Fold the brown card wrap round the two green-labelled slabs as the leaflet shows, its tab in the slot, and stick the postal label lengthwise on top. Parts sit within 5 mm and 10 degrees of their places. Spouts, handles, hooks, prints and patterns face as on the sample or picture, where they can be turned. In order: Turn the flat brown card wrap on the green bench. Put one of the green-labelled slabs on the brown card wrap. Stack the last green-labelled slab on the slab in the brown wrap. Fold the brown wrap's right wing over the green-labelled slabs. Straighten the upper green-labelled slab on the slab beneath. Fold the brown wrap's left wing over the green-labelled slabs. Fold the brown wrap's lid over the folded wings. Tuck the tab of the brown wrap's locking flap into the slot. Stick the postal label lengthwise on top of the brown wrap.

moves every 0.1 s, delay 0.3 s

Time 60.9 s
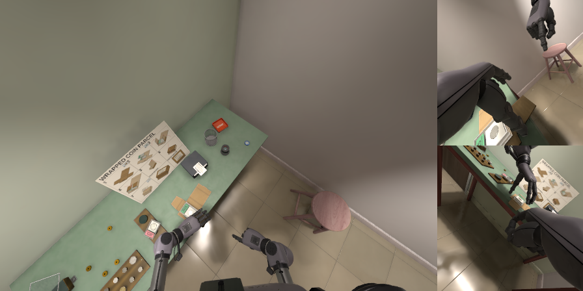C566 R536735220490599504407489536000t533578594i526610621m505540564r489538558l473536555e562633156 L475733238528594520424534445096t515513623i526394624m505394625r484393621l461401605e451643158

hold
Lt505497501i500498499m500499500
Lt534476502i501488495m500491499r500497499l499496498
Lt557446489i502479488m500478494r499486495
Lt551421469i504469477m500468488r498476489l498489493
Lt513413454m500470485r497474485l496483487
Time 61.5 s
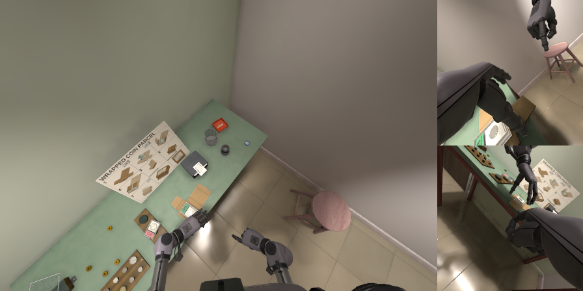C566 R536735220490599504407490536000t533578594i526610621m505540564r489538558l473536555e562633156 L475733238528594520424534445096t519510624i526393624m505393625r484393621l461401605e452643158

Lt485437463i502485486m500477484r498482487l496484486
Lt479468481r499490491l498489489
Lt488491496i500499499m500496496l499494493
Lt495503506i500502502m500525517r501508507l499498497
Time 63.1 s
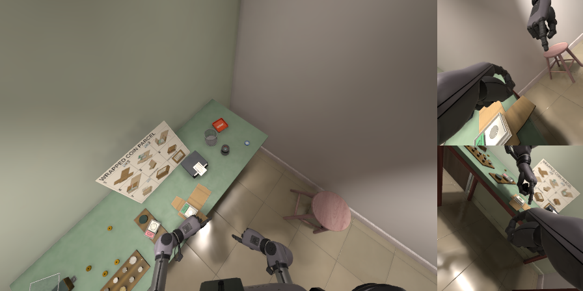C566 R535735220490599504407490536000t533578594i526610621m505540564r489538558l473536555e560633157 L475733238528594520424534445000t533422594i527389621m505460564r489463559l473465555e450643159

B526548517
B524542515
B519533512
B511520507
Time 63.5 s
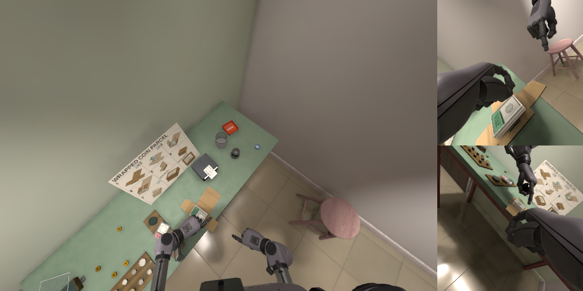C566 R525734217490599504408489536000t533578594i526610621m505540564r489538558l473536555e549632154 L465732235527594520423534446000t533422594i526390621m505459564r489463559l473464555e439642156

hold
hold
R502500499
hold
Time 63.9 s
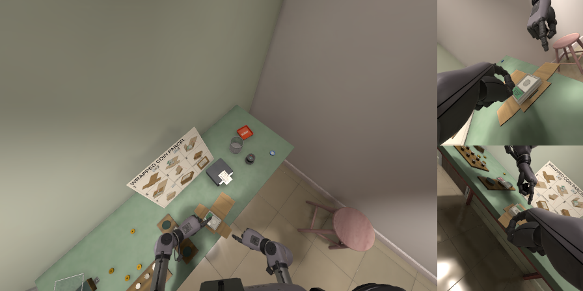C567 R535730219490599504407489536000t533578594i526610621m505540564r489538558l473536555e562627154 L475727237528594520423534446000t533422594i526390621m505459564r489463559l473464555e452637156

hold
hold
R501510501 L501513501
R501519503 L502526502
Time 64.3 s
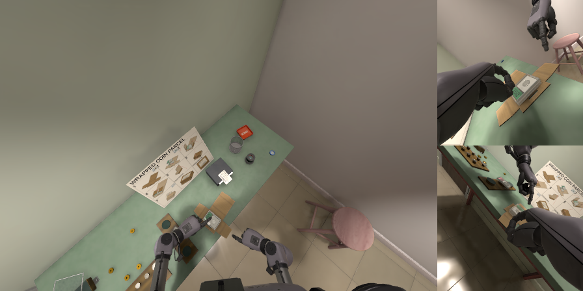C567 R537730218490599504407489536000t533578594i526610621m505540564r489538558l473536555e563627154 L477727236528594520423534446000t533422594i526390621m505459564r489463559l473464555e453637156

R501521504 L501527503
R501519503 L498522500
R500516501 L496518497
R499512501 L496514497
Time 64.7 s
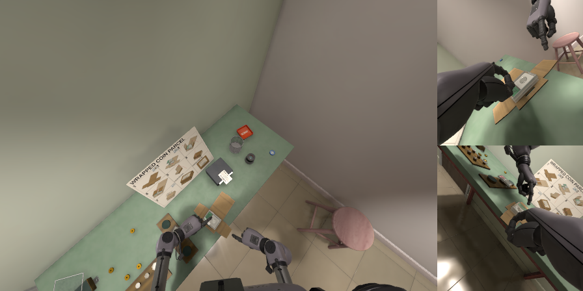C567 R537735219490599504407489536000t533578594i526610621m505540564r489538558l473536555e563631158 L477734237528594520423534446000t533422594i526390621m505459564r489463559l473464555e452640162

R498507501 L497508498
R497503503 Li500504502
R496500504
R495500504 Li499507503
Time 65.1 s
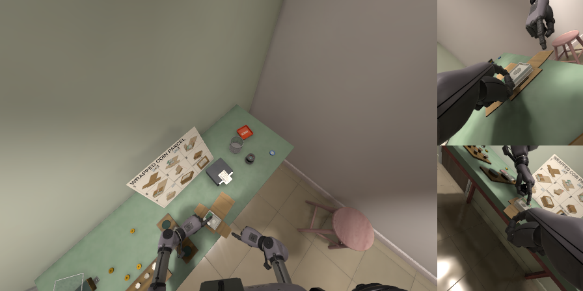C567 R537741219490599504407489536000t533578594i526610621m505540564r489538558l473536555e563633161 L476741236529594521424535446000t533422594i527383618m505459564r489463559l473464555e449642165

R496499503 Li499508504
R497499502500500501500 Li499509504
R498497502502501506500 Li499510504
R498495502504501510500 Li499512505
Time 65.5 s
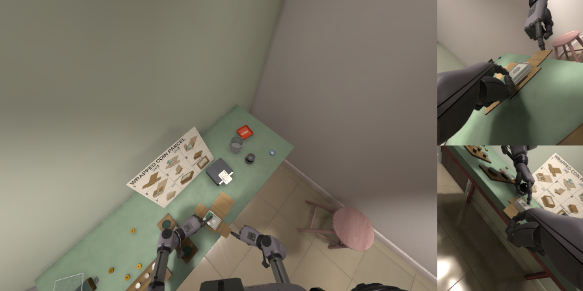C567 R535742220490599504407490536000t533578594i526608622m505540564r489538558l473536555e562634162 L476741236529593521424536446000t533422594i527382618m505459564r489463559l473464555e449642165

R498493503505500511500 Li499513505
R495491505504500510500 Li499514505
R493489506i501506497 Li498515505
R492489507i501507497
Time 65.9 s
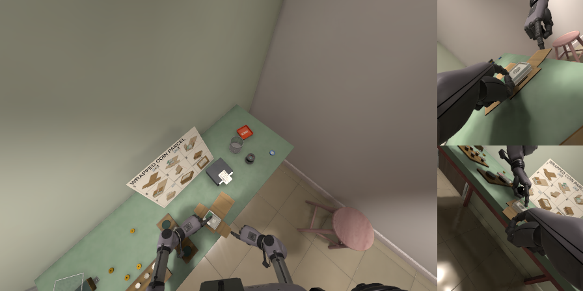C567 R534740221481598507409480536000t533578594i526605623m505540564r489538558l473536555e568634163 L476741237529593521424536446000t533422594i527384619m505459564r489463559l473464555e449642165

R493492506i501509497 Li499514505
R495496504i501512496 Li499514505
Ri501510496 Li498515505
Ri501506497 L500505497i498515506
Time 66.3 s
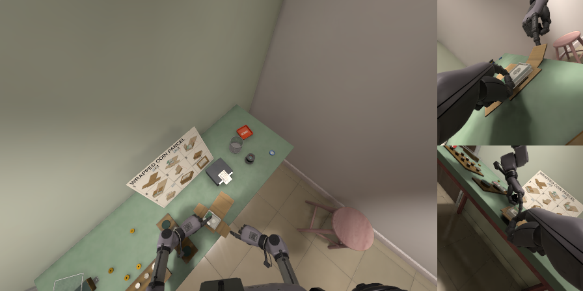C567 R532736223474596510410473535000t533578594i526604623m505540564r489538558l473536555e568634162 L476740237530593521424537446000t533422594i527386619m505459564r489463559l473464555e449642165

Li498516506
Ri500503499 Li498518506
Ri500503499 Li498518506
Ri500502499 Li498518506
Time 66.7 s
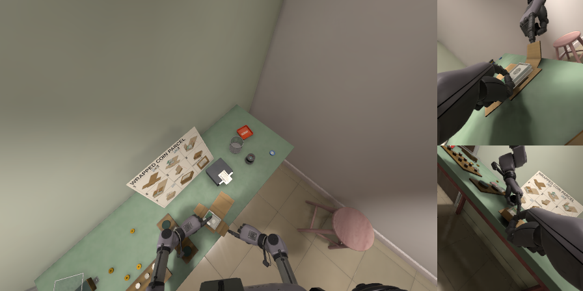C567 R531735224474596510410473535000t533578594i527614619m505540564r489538558l473536555e567634162 L476740237530593521424537446000t533422594i527386620m505459564r489463559l473464555e449642165

Ri500499500 Li498519506
R500500498 Li498520506
hold
Li498520505
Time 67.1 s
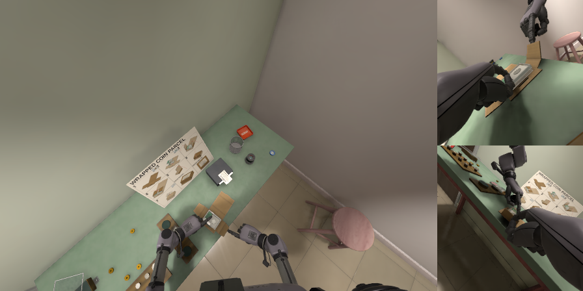C567 R531735224475596510410473535000t533578594i527615619m505540564r489538558l473536555e567634162 L476740237530593522425537446000t533422594i527387620m505459564r489463559l473464555e449642165

Ri500500501 Li498520505
Li498520505
R499498502500499501500i500498501 Li498520505
R497495506501497501500i500497501
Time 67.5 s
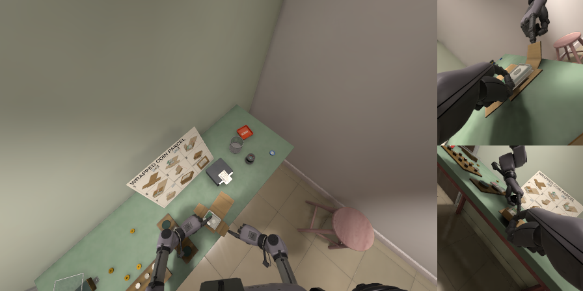C567 R531735223475596510410473535000t533578594i527614619m505540564r489538558l473536555e567634162 L476740237531593522425537446000t533422594i527388621m505459564r489463559l473464555e449642165

R493492511501494501500 Li498521505
R488490516500492502500
R484491520500491502500
R481494521501490502500
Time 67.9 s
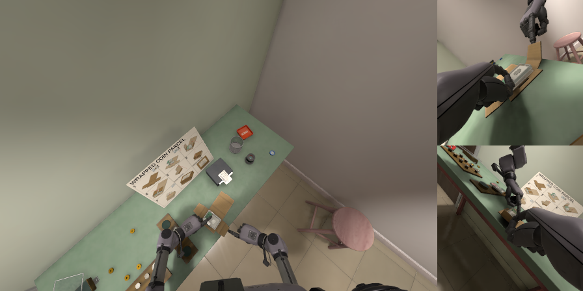C567 R531734225474596510410472532000t533578594i526610622m505540564r489538558l473536555e567634163 L476740237531593522425538446000t533422594i527389621m505459564r489463559l473464555e449642165

R479498521501491503500 Li498521505
R479503520500492503500
R480508517500493502500
R481512513500494501500 Li498521505
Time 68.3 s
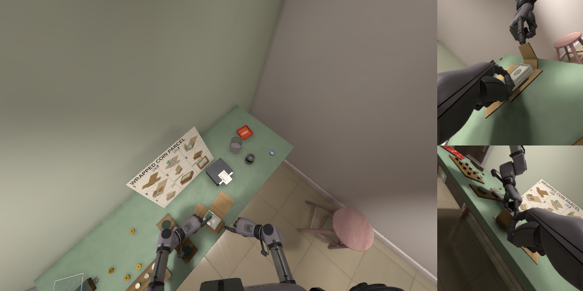C567 R523731233469595507407469519000t533578594i526610622m505540564r489538558l473536555e561639170 L476740237531593522425538446000t533422594i527389621m505459564r489463559l473464555e449642165

R485514506500496501500
R490514501
R497514498 Li498522505
R502513497i500501499 L498505496
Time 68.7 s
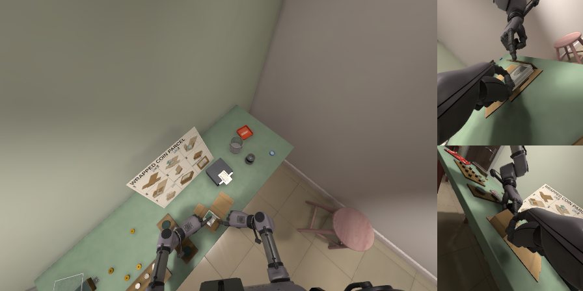C567 R515734240466594504407466510000t533578594i526610621m505540564r489538558l473536555e555644180 L476740237531593522425538446000t533422594i527389621m505459564r489463559l473464555e449642165

R505509497 L500502497
R504507497i500497501 L501498498498499504500
R502505497i500497501 L499491502497500504500
R501504497i499494502 L495483506495502505500
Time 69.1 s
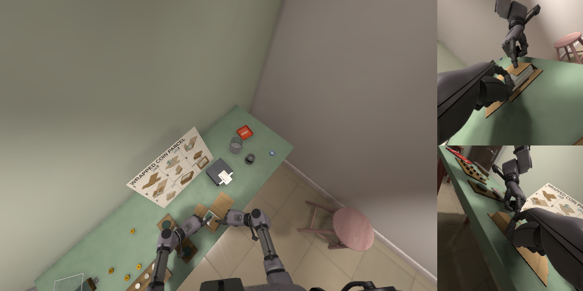C567 R514739240465593504407464509000t533578594i527615619m505540564r489538558l473536555e556645184 L476740237530593522425537446000t533422594i526391621m505459564r489463559l473464555e449642165

Ri499493503 L485480514494505506500i499508502
Ri499491504 L474483523493507507500i501493499
Ri499490505 L463489531492509508500i502485497
Ri499489505 L460494533491509508500i502484496
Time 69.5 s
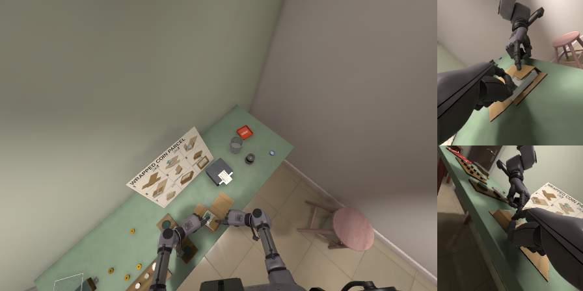C567 R515740240464593504407464510000t533578594i527619617m505540564r489538558l473536555e557646184 L475734239527595517422532446000t533422594i524410626m505459564r489463559l473464555e451641163

Ri499488506 L461497531492508507500
Ri499487506 L465499528493507506500i501494498
Ri499487506 L475499520495506505500
Ri498486506 L487499510497503503500
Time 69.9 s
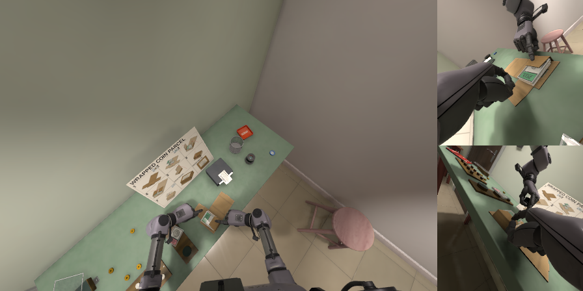C567 R515740240464593504407464510000t533578594i527618617m505540564r489538558l473536555e557646184 L460730252517598503413517453000t533422594i526394623m505459564r489463559l473464555e442646176

Ri498485506 L495500502
Ri498484506 L499501500
Ri498482507
Ri498481507 L501500500
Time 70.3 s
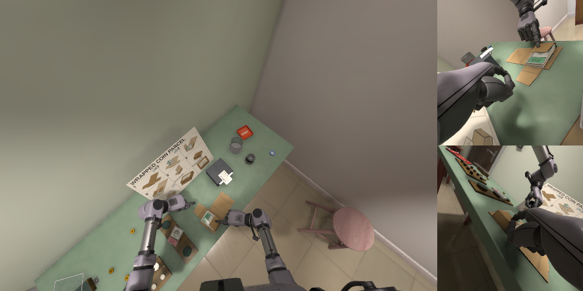C567 R515740240464593504407463510000t533578594i527617619m505540564r489538558l473536555e557646184 L450730258512599496409509458000t533422594i526390621m505459564r489463559l473464555e438648184

Ri498480507
hold
Ri498480506
Ri498479506 L502500499
Ri498479506
Ri498478506
Ri498477506
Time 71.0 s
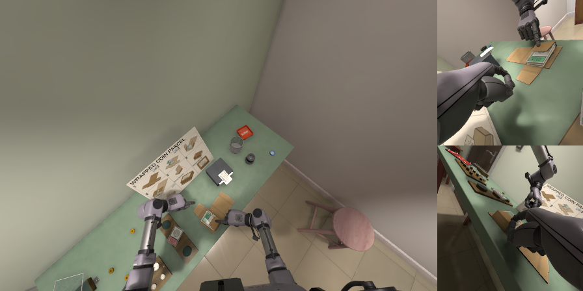C567 R514739240463593504408463510000t533578594i527615620m505540564r489538558l473536555e557646184 L450730259512599496409509458000t533422594i526390621m505459564r489463559l473464555e438648184

Ri498476506
Ri498475506 L501501497
R504504498i497475505 L505501485499501503500
R504501498i497474505 L510502472499501506500
R505499497 L515502461499500507500
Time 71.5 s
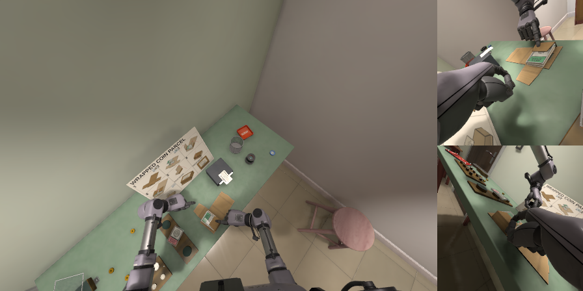C567 R514739240463593504408462510000t533578594i527613620m505540564r489538558l473536555e557646184 L450730259512599496409509458000t533422594i526390621m505459564r489463559l473464555e438648184

R504499497i498476504 L516503457499500508500
R503498498 L518505458498500507500
R503497499i498483503 L522508460499500505500
R503498499 L524510466
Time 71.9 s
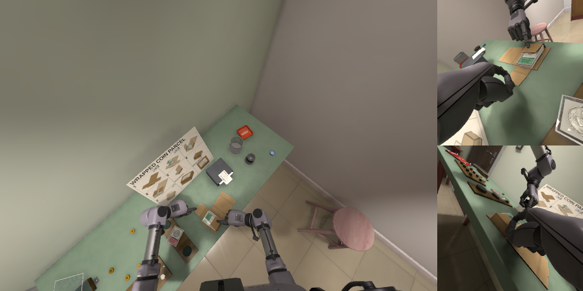C567 R514738240463593504408463509000t533578594i526604622m505540564r489538558l473536555e557645182 L454730246503600495409501459000t533422594i526390621m505459564r489463559l473464555e447645171

L523511474
R501501499500500498500i499493501 L518508488
Ri499495501 L512503499
Ri500497501 L507501505
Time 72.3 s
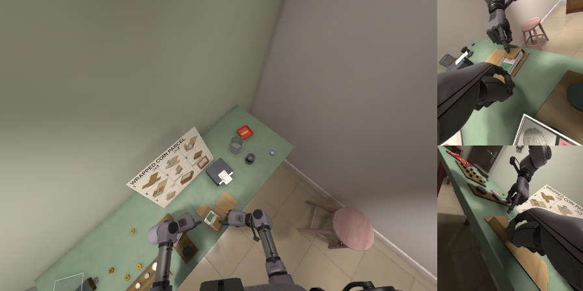C567 R515736240464593503407464509000t533578594i525594625m505540564r489538558l473536555e556644181 L463734230497600494409495459000t533422594i526390621m505459564r489463559l473464555e459640162

Ri500499501 L504500505
Ri500501500 L498499504
Ri500502500 L490497503500501499500
Ri500504500 L482498508501503497500
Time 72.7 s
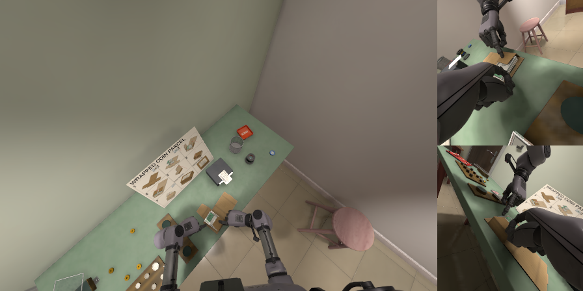C567 R515736240465594503407465509000t533578594i525595625m505540564r489538558l473536555e556644181 L468735230497600494409495459000t533422594i526390621m505459564r489463559l473464555e463640163

Ri500504499 L478500517501504496500
R500501500i501505499 L482503524502504496500
Ri501506498 L490505528502504495500
Ri501506498 L502508527502504495500
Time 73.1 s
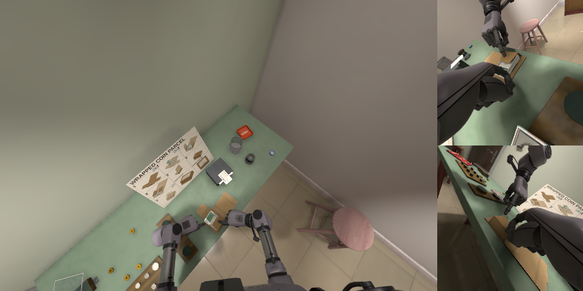C567 R515736239465594503407465509000t533578594i525600625m505540564r489538558l473536555e556644181 L463735233500600494408497462000t533422594i526390621m505459564r489463559l473464555e454642166

Ri500505499 L510509524501504496500
Ri501506498 L513507514501503497500
L511504505
L508501497
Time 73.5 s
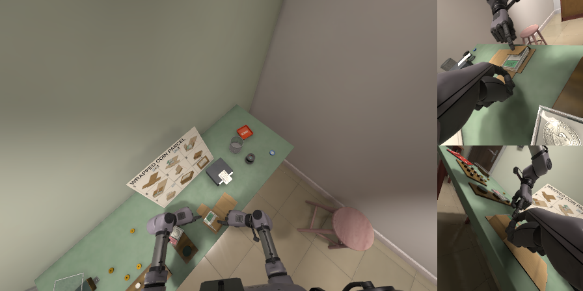C567 R515736239466594504407465509000t533578594i526606623m505540564r489538558l473536555e556644181 L460737244506600497406505467000t533422594i526390621m505459564r489463559l473464555e450647177

Ri500504498 L508500495
hold
Ri500502499 L500500500
Ri500499500 L491498508500499499500
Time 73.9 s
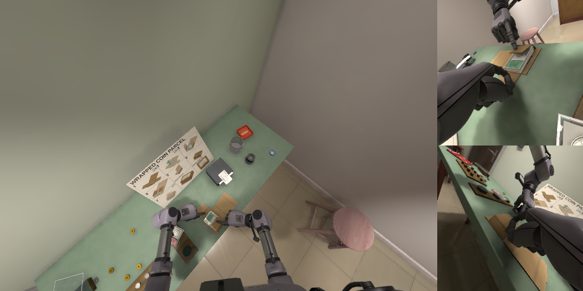C567 R515736239466594503407466509000t533578594i527611621m505540564r489538558l473536555e556644181 L465739246508600497405507469000t533422594i526390621m505459564r489463559l473464555e453647178

L482495515499497499500
Ri500498501 L473493522498495499500
L471493525498494498500
Ri500497501 L474494523499495498500
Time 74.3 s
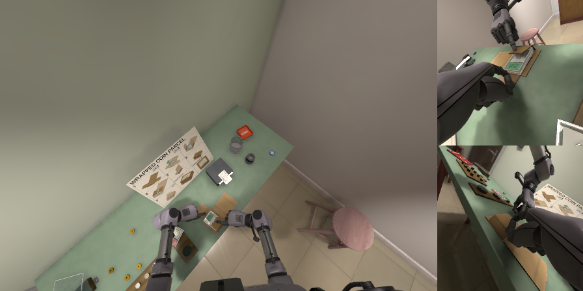C567 R515736239466594503407466509000t533578594i527613620m505540564r489538558l473536555e556644181 L463738247509600497406507468000t533422594i526390621m505459564r489463559l473464555e450648180

L481496516499496499500
Ri500497501 L490498509
L497499503500499500500
Ri500497501 L500500500
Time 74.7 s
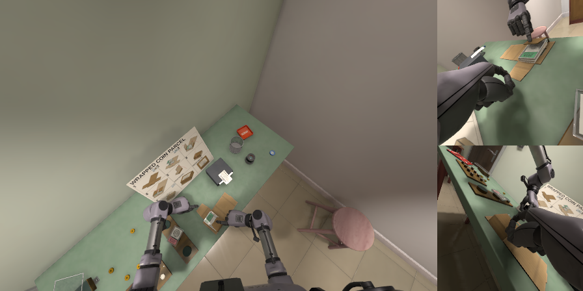C567 R515736239466594504407465509000t533578594i527612621m505540564r489538558l473536555e556644181 L452735257511599496408508461000t533422594i526390621m505459564r489463559l473464555e440648186

hold
Ri500497501
hold
R501501501i500497501
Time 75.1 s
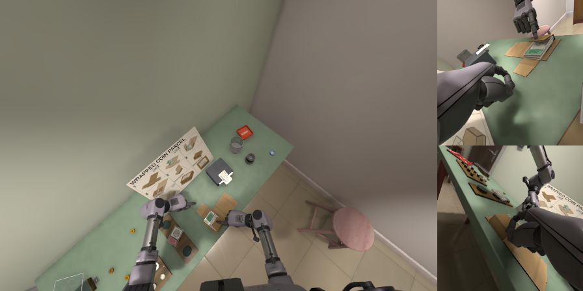C567 R515736239466594503407465509000t533578594i527611621m505540564r489538558l473536555e556644181 L450735258511599495409508459000t533422594i526390621m505459564r489463559l473464555e439648186

hold
hold
Ri500497502
hold
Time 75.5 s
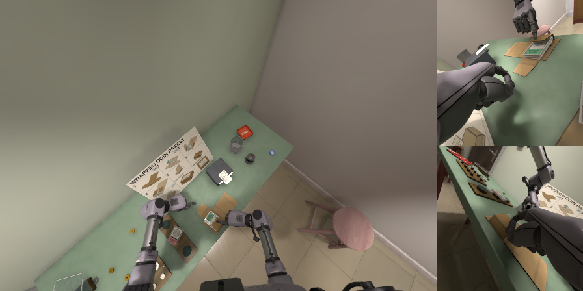C567 R515736240466594503407465509000t533578594i526610621m505540564r489538558l473536555e556644181 L450735258511599495409508459000t533422594i526390621m505459564r489463559l473464555e439648186

Ri500498501
hold
Ri500499500
L503499495
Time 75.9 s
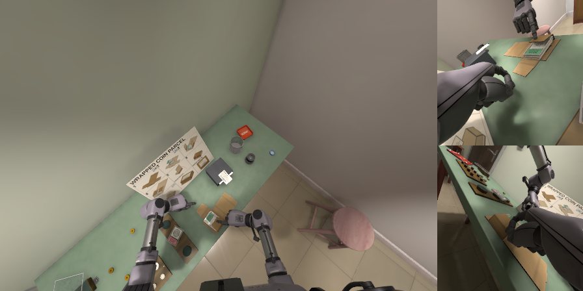C567 R515736240466594503407465509000t533578594i526609622m505540564r489538558l473536555e556644181 L450735258511599496409508459000t533422594i526390621m505459564r489463559l473464555e439648186

R501500499500501500500 L509497483500501502500
L516496470500501504500
R502501497500501500500 L520495462500501505500
R502501498500502500500 L521495459500502505500
R503501497 L522499460500502504500
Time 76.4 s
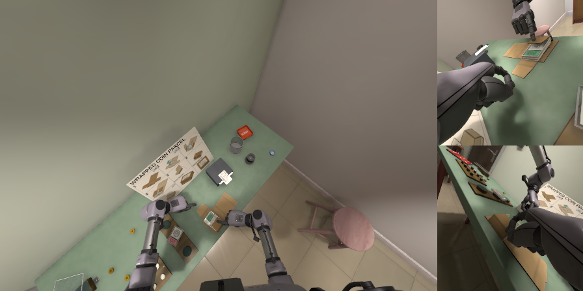C567 R515736239466594504407465510000t533578594i526610622m505540564r489538558l473536555e556644180 L453734253509599496409507460000t533422594i526390621m505459564r489463559l473464555e443647179

R502500498500501499500 L524504462500501503500
R501500498 L525509467
L522509477
L516508488
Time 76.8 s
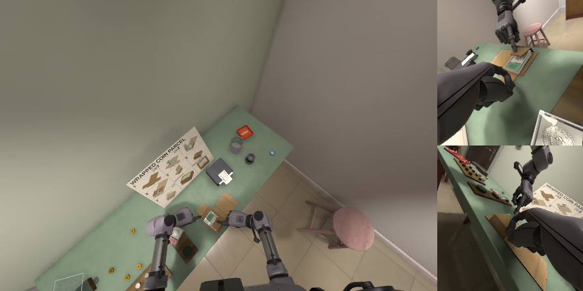C567 R516737239466594504407465512000t533578594i527611621m505540564r489538558l473536555e557644179 L462733236502600496408501462000t533422594i526390621m505459564r489463559l473464555e455642165

L511507498i499505502
L508506503
R501500500 L504505504
Ri500501500 L498504502i499507503
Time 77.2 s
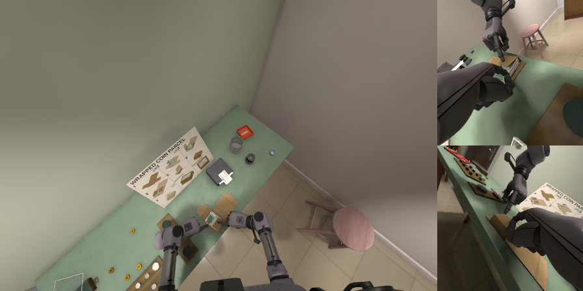C567 R516737238466594504407466512000t533578594i526609622m505540564r489538558l473536555e557644179 L470735229504600497408502462000t533422594i527384619m505459564r489463559l473464555e461640162

L490503504499501502500i499508503
L481502512499503501500i499509503
Ri500500499 L477502520500504501500i499510504
L481504526500504500500i499510504
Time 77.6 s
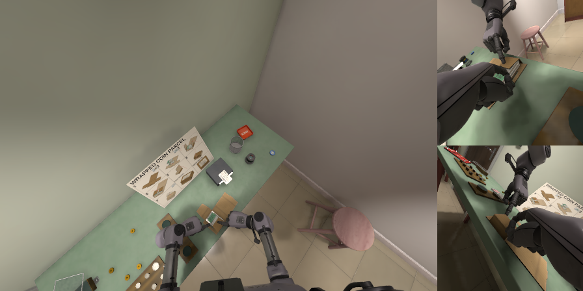C567 R517737238466594504407466512000t533578594i526610622m505540564r489538558l473536555e557644179 L471735230505600496408503462000t533422594i527384619m505459564r489463559l473464555e460641163

L491507528500504499500i499510504
Ri500499501 L503510529501504499500i499512504
L511511523501503500500
Ri500498501 L513511512500502502500i499512504
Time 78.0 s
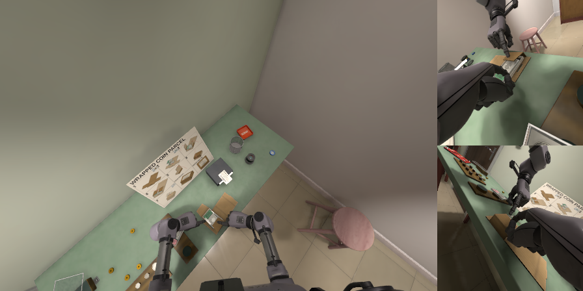C567 R516736238466594504407466512000t533578594i527611620m505540564r489538558l473536555e557644179 L464735238507600496406506468000t533422594i527386620m505459564r489463559l473464555e452645172

Ri500499501 L511510502i499512504
L510510494
L509510493
L507510493
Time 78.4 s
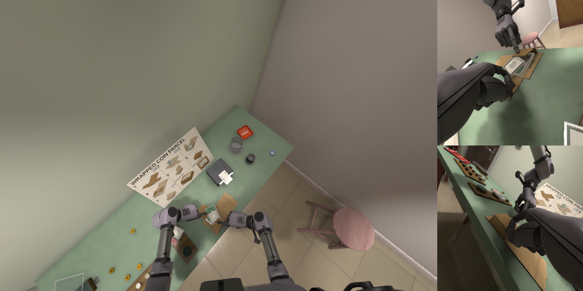C566 R511739235466594505407465513000t533578594i526610621m505540564r489538558l473536555e552647175 L463739244512599498404511473000t533422594i527389621m505459564r489463559l473464555e448650176

Ri500500499 L500509497i499512504
Ri500501499 L490507504498500505500
Ri500499500 L479504514498498505500i499514504
L471500525498495504500
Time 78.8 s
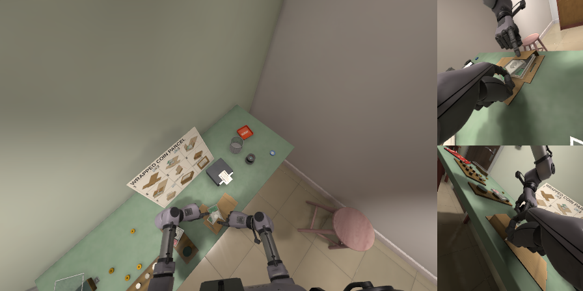C566 R511740235466594505407465513000t533578594i526610622m505540564r489538558l473536555e552647175 L465739243513599498405512472000t533422594i527388621m505459564r489463559l473464555e449650175

L471495527498494502500i500499500
Ri500498501 L474493524498495501500i501491498
L483496516499496500500i501491497
Ri500498501 L493498507
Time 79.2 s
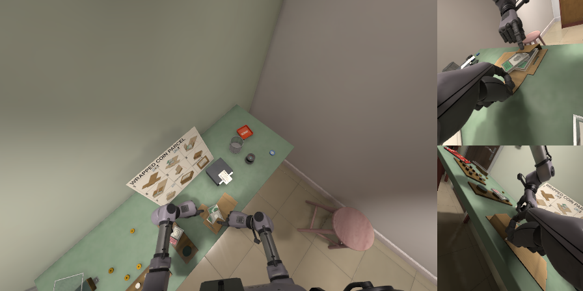C567 R516736238466594504407466512000t533578594i527611621m505540564r489538558l473536555e557644179 L461736253511599496406510467000t533422594i525400624m505459564r489463559l473464555e446649185

L498500502
Li500499500
L500500500
L502498500499500500500
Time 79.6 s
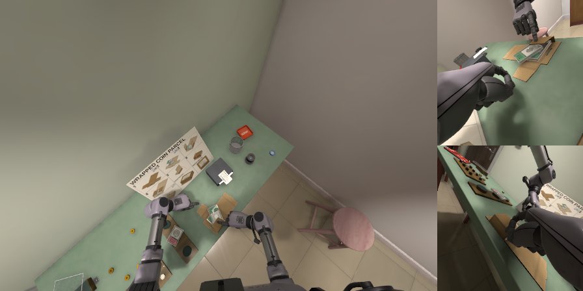C567 R516736238466594504407466512000t533578594i526611621m505540564r489538558l473536555e557644179 L455735259512599495408509462000t533422594i526391621m505459564r489463559l473464555e443649187

L506495499496499499500
L512490500492498498500
Ri500497501 L519485499488497497500
L525483499485497495500
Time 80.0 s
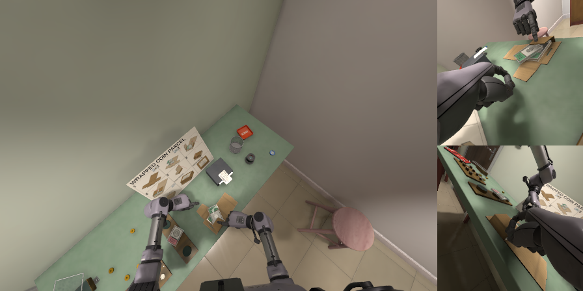C567 R516736238466594504407466512000t533578594i526610621m505540564r489538558l473536555e557644179 L456734259512599494408509462000t533422594i526390621m505459564r489463559l473464555e444649188

L529486498483496494500
L532490499482496494500
L535497498481496495500
Ri500498500 L536502497482496495500
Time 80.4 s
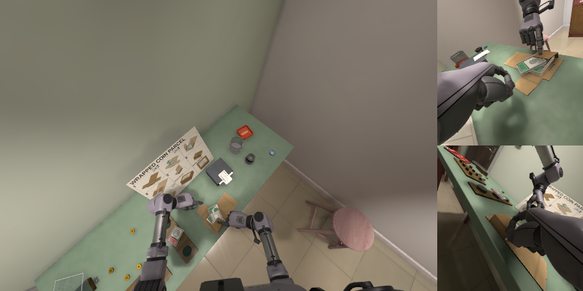C567 R516736238466594504407466512000t533578594i526610621m505540564r489538558l473536555e557644179 L465728257518596477410506456000t533422594i526390621m505459564r489463559l473464555e450650191

L537504497482496494500
L535505497483496494500
Ri500497501 L531504498485497495500
L525503498488497497500
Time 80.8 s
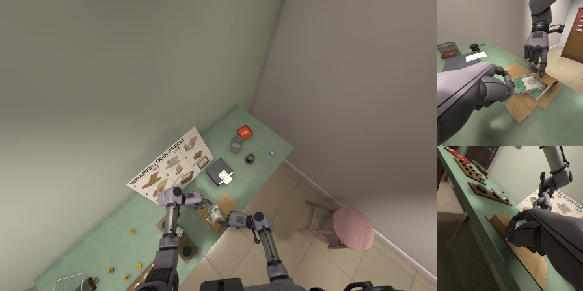C567 R516736238466594504407466512000t533578594i526610621m505540564r489538558l473536555e557644179 L480727255527584454413501450000t533422594i526390621m505459564r489463559l473464555e459650200

L516502499492498498500
Ri500496502 L508502499496499499500
hold
Ri500497501
